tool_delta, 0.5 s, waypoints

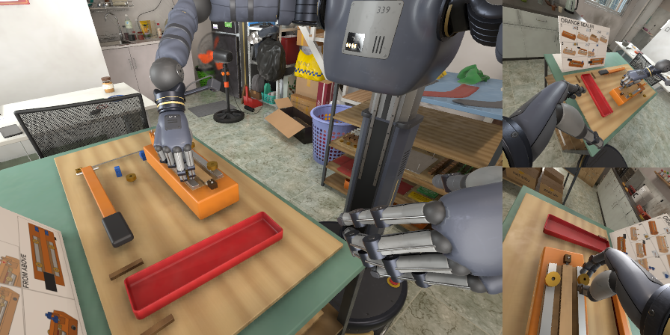R -157 340 520, 0 100 1, 20 1 -98, 19, tips 14 29 125, 24 62 125, 6 64 125, -10 43 56, -22 42 51. L 148 185 214, -19 57 80, 92 -18 34, 96, tips 15 12 123, 21 -106 124, 4 -106 125, -13 -107 122, -28 -104 102. Base. Camera 441, -2 54 84, 100 3 0

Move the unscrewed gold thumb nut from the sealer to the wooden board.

R499500500499500401486t501515496i500495499m500494499r500500500l500500500 L499499499 B500500500
